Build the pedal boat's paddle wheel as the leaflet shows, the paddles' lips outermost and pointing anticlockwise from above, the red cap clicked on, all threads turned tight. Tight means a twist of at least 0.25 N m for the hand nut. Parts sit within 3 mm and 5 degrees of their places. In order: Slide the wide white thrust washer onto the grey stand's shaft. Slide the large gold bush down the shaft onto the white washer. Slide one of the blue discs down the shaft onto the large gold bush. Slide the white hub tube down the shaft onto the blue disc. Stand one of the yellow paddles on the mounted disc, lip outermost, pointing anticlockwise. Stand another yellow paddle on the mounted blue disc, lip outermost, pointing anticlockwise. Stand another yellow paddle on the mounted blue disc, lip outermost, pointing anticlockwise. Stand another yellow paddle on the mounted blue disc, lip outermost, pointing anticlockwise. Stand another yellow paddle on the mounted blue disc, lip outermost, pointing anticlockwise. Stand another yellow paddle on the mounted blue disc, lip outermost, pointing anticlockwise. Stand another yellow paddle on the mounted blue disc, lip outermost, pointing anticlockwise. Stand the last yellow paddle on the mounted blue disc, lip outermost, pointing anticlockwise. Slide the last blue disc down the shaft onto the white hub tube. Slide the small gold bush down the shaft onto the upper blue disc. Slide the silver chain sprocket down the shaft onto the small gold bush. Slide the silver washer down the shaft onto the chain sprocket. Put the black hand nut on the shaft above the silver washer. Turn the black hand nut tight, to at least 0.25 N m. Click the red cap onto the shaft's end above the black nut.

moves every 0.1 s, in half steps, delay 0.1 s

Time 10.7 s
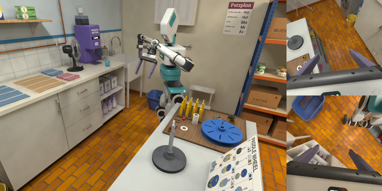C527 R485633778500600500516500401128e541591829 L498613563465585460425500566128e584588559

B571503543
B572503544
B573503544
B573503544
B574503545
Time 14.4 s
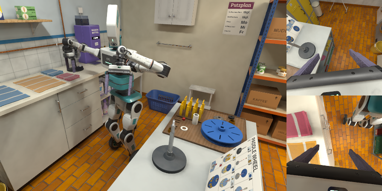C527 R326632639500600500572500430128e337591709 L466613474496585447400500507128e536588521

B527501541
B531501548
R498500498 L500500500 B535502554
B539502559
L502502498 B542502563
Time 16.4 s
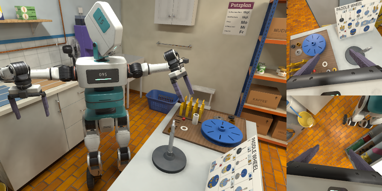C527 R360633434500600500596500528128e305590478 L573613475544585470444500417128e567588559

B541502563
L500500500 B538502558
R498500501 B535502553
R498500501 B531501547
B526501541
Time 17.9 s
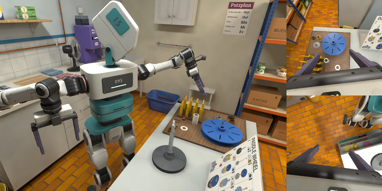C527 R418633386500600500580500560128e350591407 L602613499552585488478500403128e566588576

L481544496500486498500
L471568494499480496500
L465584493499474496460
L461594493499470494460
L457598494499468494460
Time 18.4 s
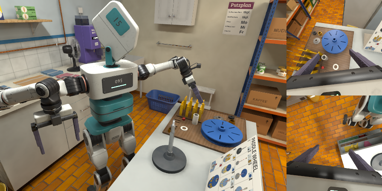C527 R418633386500600500580500560128e350591407 L596627498555583496492500400128e567588574

L455600494499468496500
L455600498499468496460
L455596508499468496478
L456586516499472496500
L466570519500480498500
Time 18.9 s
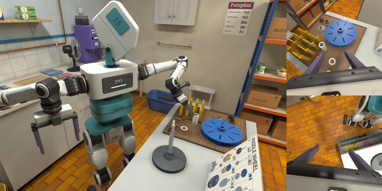C527 R418633386500600500580500560128e350591407 L585654498559580514522500403088e574582556

L478552517500488500500
L488536514
L495524507
L500516502
L502510502
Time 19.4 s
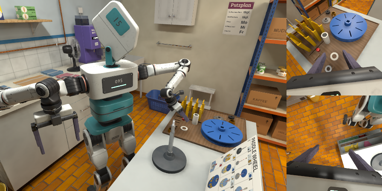C527 R418633386500600500580500560128e350591407 L579667502558579520532500405072e576586547

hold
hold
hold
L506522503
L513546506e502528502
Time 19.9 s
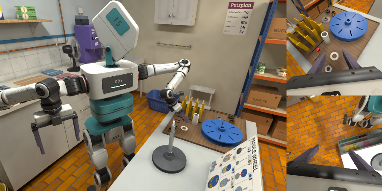C527 R418633386500600500580500560128e350591407 L579669502558579520532500405072e576586548

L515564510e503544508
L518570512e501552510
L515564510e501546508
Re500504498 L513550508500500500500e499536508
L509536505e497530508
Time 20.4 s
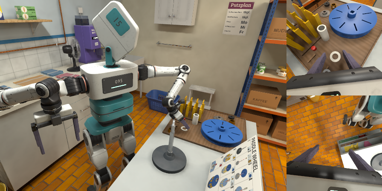C527 R418633386500600500580500560128e350591407 L584686505558579520533500405072e577597549

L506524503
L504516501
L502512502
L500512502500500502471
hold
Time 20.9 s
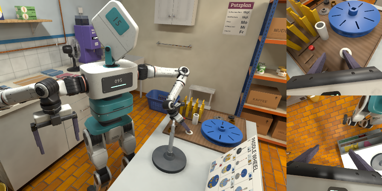C527 R417633386500600500580500560128e350591407 L585690505559578520533499405072e576601550

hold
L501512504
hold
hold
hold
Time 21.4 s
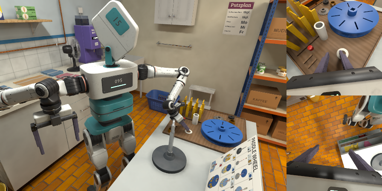C527 R417633386500600500580500560128e350591407 L585690504559578518532498405043e576601550

hold
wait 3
L499492506504500503529
L500472500
L509464473502504502500
L512468456502508500500
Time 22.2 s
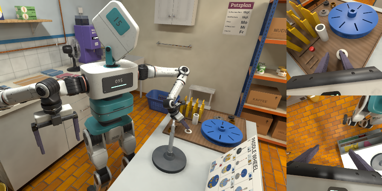C527 R418633386500600500580500560128e350591407 L586686504558579519532499405055e576600551

L513480458500506500500
L510488470500504500500
L506494483500504500500
L505496489
L503498494
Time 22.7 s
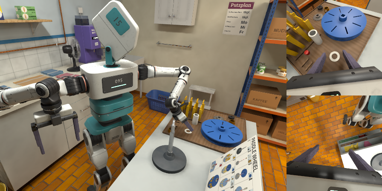C527 R418632386500600500580500560128e350591407 L588682495559579517527500404072e577598546

hold
hold
hold
L504520503
L509540507
L509540509
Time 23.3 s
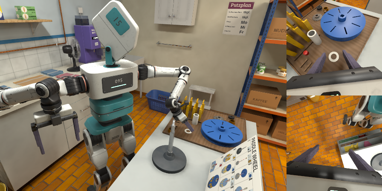C527 R418633386500600500580500560128e350591407 L589683495559579516527500404072e577599546

L507530505
L504520503
L502512502
L502506502
hold
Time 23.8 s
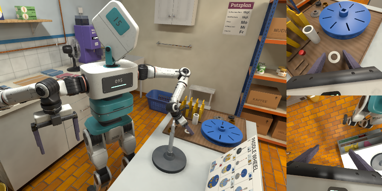C527 R418633386500600500580500560128e350591407 L591691496560579517527500404072e577601545

hold
L502504500500500502471
hold
L500506502
L500506502
L502506502500500500500
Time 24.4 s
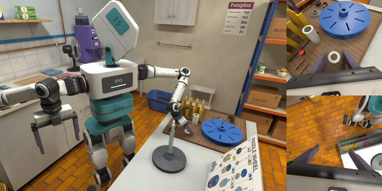C527 R418633386500600500580500560128e350591407 L591691496559579517527500404062e577601545

L502506500
hold
L502506500500500500495
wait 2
L497478494
L494448485500504502500
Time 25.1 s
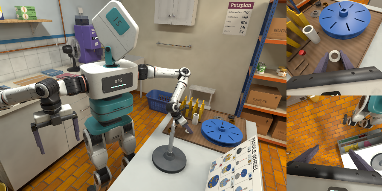C527 R418633386500600500580500560128e350591407 L591691496560579517527500404047e577601545

L483420464500518500500e503466504
L472406443500534500500e500458498
L467400430500544500500
L464398426500548500500
L462400424500550498500
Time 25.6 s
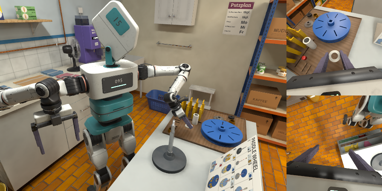C527 R418633386500600500580500560128e350591407 L585670485561579502504500400047e577593546

L460400425500550498500
L456402423500550500500
L452404424500550500500e492454487
L447408422500550500500
L445408420500550500500
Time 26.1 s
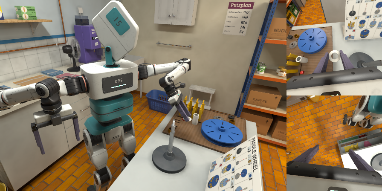C527 R418633386500600500580500560128e350591407 L573642464556579474458500409047e576582544

L441412421500550500500
L437416420498550500500
L432428416498548502500e489462465
L432444416498546502500
L440476427498540500500
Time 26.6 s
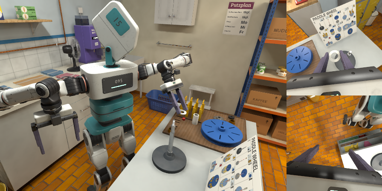C527 R418632386500600500580500560128e350591407 L556619442538579452422500438047e573571536

L452508442498530500500
L473526465498516500500
L490528487
L498522498
L500514502
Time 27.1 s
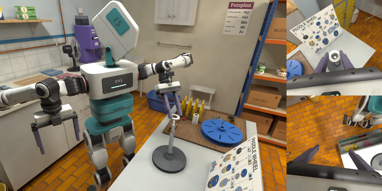C527 R418633386500600500580500560128e350591407 L546620429526579444410500457047e573571527

hold
hold
hold
L500520502502500500500
L498542502
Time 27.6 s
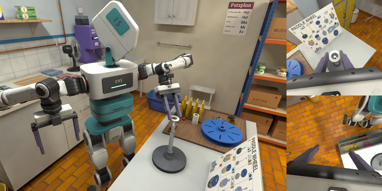C527 R418633386500600500580500560128e350591407 L546622429527578444410500457047e573572527

L498564502
L498576502e507526495
L500570502
L500554500
L500544500
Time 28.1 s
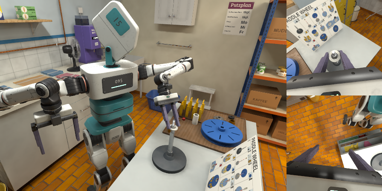C527 R418633386500600500580500560128e350591407 L545638430527579445410500457047e575578525

L500542500
L500554500
L498570500
L498580500
L500582502
